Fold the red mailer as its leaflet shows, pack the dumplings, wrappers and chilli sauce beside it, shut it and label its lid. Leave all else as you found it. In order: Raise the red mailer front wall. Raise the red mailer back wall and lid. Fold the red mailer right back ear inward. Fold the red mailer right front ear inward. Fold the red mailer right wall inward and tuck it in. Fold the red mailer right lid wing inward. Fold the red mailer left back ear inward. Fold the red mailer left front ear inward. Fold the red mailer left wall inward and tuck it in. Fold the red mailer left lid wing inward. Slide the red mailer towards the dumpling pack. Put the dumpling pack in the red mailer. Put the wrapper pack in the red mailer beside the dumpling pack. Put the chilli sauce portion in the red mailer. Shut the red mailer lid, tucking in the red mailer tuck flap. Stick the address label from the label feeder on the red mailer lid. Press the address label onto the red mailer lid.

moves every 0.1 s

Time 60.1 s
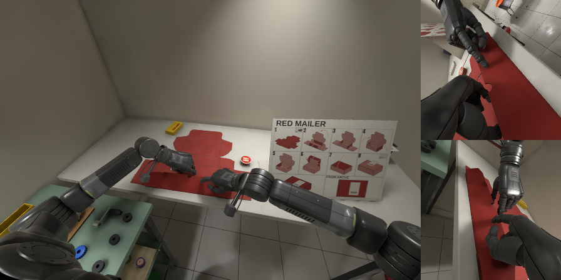C540 R502637335489598517426480565000t532578595i530618618m505540564r490538559l478538555e591591271 L469639359507593536402501518028t514483624i515423625m506456574r490460566l478461560e393602293 E522538

Ri493481507
Ri493479507 Lt506509501i501490501
Ri493478507
Ri493477507 Lt507510501
hold
Ri494477507
Ri494476507 Lt507510502
Ri493475507
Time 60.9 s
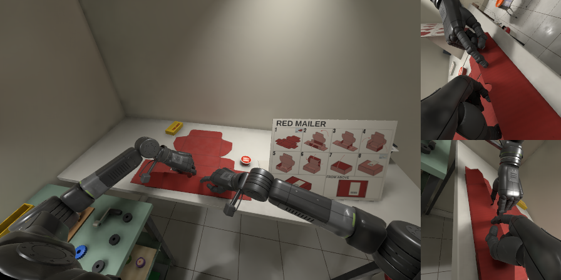C540 R501637335489598518426480565000t532578595i529616619m505540564r490538559l478538555e591591271 L469639359507593536402501518028t514482624i515422625m506456574r490460566l478461560e393602293 E522538

Ri493475507 Lt507511502
Ri493474507 Lt508511501
Ri493473507
Ri493472507 Li501493500
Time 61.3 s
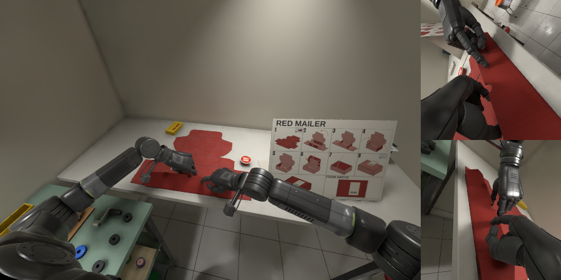C540 R501637335489598518426480564000t532578595i529613620m505540564r490538559l478538555e591591271 L469639359507593536402500518030t514483625i515421626m506456574r490460566l478461560e393602293 E522538

Ri494472507 Li501494501
Ri494473506 Lt509511500
hold
Lt509511500i501494501
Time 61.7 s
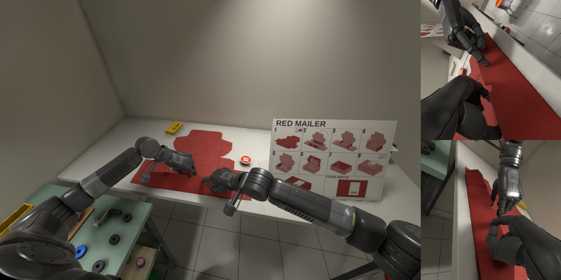C540 R501637335488598518426480564000t532578595i529610622m505540564r490538559l478538555e591591271 L469639359507593536402501519030t514484625i515421626m506456574r490460566l478461560e393602293 E522538

Li501494500
Li501494500
hold
Ri493476504 Lt510510500i502495500
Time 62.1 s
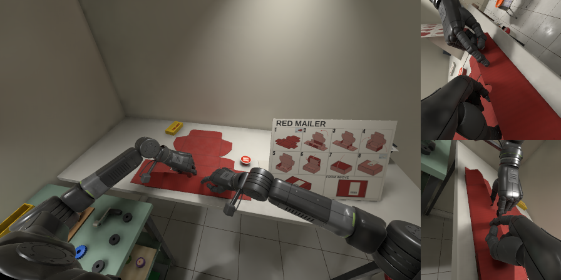C540 R501637335488598518426480564000t532578595i529610622m505540564r490538559l478538555e591591271 L469639359507593536402501519030t514484624i515421626m506456574r490460566l478461560e393602293 E522538

Lt504502500i501502500
Lt502494500i501508499m500500498r500500498l501500498
Lt502487499i502515498m500500497r500500497l501500497
Lt503483498i503518497m500500497r500500497
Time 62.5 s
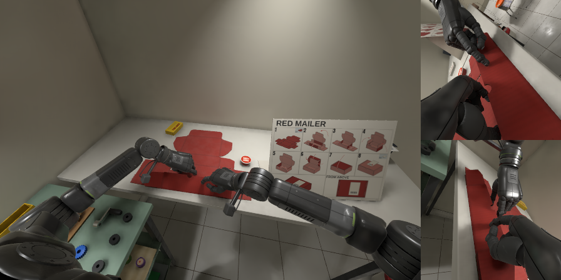C540 R501637335488598518426480564000t532578595i529607622m505540564r490538559l478538555e591591271 L469639359507593536402501519030t513483624i514421625m506456572r490460564l479461558e393602293 E522538

Ri493479504 Lt503485498i503517498m500500497r500500497l501500497
Ri493480504 Lt504490499i503513499m500500497r500500497
Lt504498500i502508500m500500497r500500497l500500498
Ri493481504 Lt504502501i502505500m500500497r500500497l500500498
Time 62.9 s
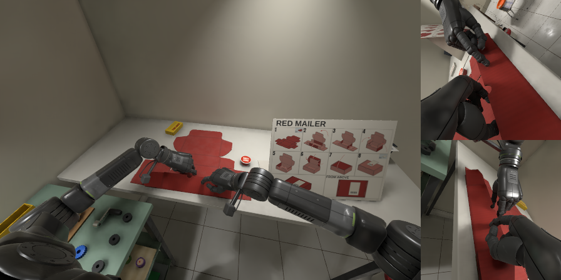C540 R501637335488598517426480564000t532578595i529607622m505540564r490538559l478538555e591591271 L469639359509593536402502519019t512475623i514425625m506456568r490460561l479461555e393603292 E522538

Lt504504501i502503500m500500497r500499498l500499498
Ri493482504 Lt504505501i502502500l500499499
Lt504506502m500500501r499498500l500499501
Ri492482504 Li501501501m500500503r499499502l500500502
R507509501497503495500i492482504 Lt503507502m500500503r500500503l500500502
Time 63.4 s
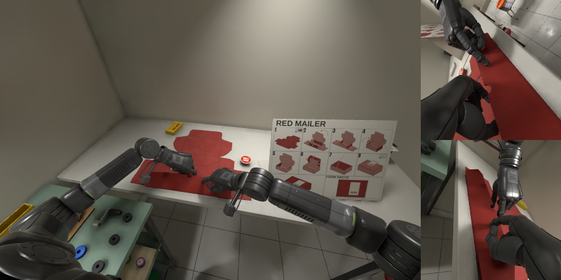C540 R501637335489598517426480564000t532578595i529608622m505540564r490538559l478538555e591591271 L469639359509593536402502519019t511474623i514424624m506456567r490459559l479460554e393603292 E522538

R505498494500504498500i492483504 Li502500501m500500503l500501502
R506490485503503500500 Lr500500502l501501502
R507488476507500501500 Li501500501m500500502r500500502
R509491470509496501500i497496500 Lt503508502m500500502l500500501
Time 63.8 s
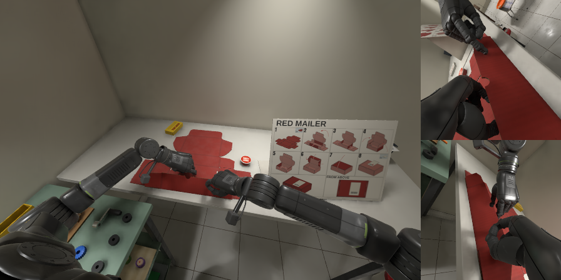C540 R502633328488597523427476564000t532578595i522592626m505540564r490538559l478538555e595593266 L469639358509593535402502519019t512474623i514424624m506456570r490459563l479461557e392602292 E522538

R514497468508495501500i501502499 Ll500500501
R520494469505498501500i504510498 Li501499501r500500501
R525483471500503500500i506514497 Lm500500501
R523478478496505500500i505511497
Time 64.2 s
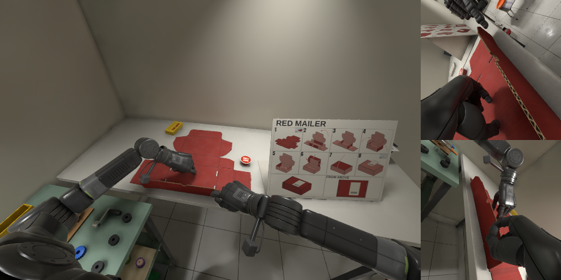C540 R509629316486594530426470560000t532578595i525601624m505540564r490538559l478538555e605595255 L469639358509593536402502519019t512474623i514425625m506457572r490459564l479461558e392602292 E522538

R514485489i504509498 Ll500500501
hold
hold
hold
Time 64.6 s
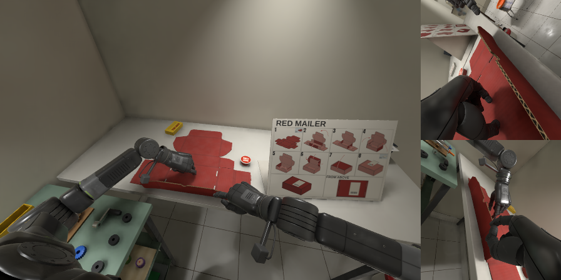C540 R513625313487595528428472563000t532578595i529610622m505540564r490538559l478538555e608592253 L469639358509593536402502519019t511474623i514425625m506457572r490459564l478461559e392602292 E522538

hold
hold
R499502504
hold
hold
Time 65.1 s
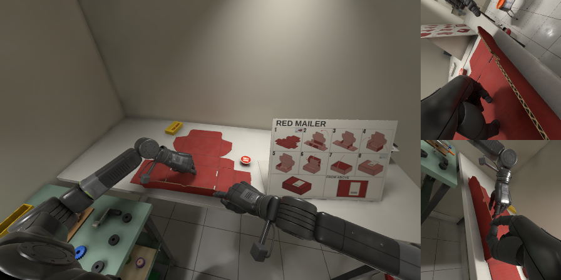C540 R513626313487595527428472563000t532578595i529610622m505540564r490538559l478538555e608592253 L469639358509593536402502519019t511474623i514425625m506457572r490459564l478461559e392602292 E522538

hold
R500498503498502500500e500496504 L497508502498499503500
R501495504496504500500 L497500503r500500501
R501493505494505500500 L499496501496499503500t503508501i501499501m500500501
R501493503494504500500 L502494497495499502500
